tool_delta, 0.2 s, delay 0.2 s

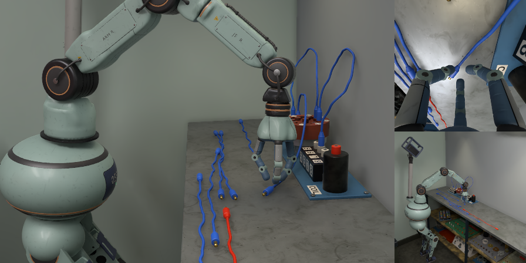R 170 392 1037, -7 99 -11, 84 0 -54, 25, tips 0 -21 147, 18 10 146, -18 10 147. Base. Camera 432, -1 25 97, 100 5 0

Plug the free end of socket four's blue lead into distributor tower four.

R502499525499500502501t500500500i500500500m499500500
